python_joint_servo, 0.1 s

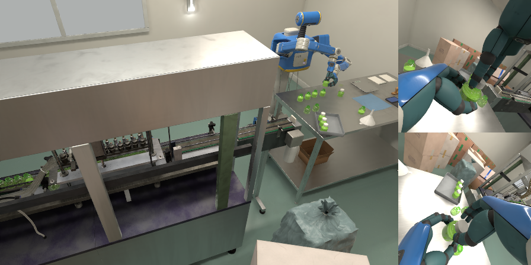R joints 116 33 -93 100 91 -98 133, 520 8 1132, -2 1 -100, 67 -74 -2, 40, tips 15 19 124, 21 74 125, 4 75 125. L joints 30 55 -40 130 26 -35 114, 519 14 1085, 12 -93 -34, -99 -12 -1, 42, tips 15 -16 124, 22 -73 125, 5 -73 125. Torso joints 654. Base. Camera 2154 -1718 2236, -73 25 -63, 32 95 0
right.servo_j([2.018, 0.582, -1.615, 1.742, 1.581, -1.709, 2.319])
right.gripper.move(0.040)
right.move_thumb(0.015, 0.019, 0.124)
right.move_index(0.021, 0.074, 0.125)
right.move_middle(0.004, 0.075, 0.125)
left.servo_j([0.519, 0.952, -0.693, 2.263, 0.461, -0.611, 1.993])
left.gripper.move(0.042)
left.move_thumb(0.015, -0.016, 0.124)
left.move_index(0.022, -0.073, 0.125)
left.move_middle(0.005, -0.073, 0.125)
torso.move(0.654)
base.move(0.000, 0.000, 0.000)

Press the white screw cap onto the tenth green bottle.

right.servo_j([1.990, 0.717, -1.593, 1.921, 1.405, -1.517, 2.007])
right.move_index(0.021, 0.074, 0.126)
left.servo_j([0.522, 0.949, -0.695, 2.260, 0.462, -0.612, 1.992])
left.gripper.move(0.027)
left.move_thumb(0.019, -0.048, 0.116)
left.move_index(0.020, -0.049, 0.119)
left.move_middle(0.004, -0.066, 0.122)
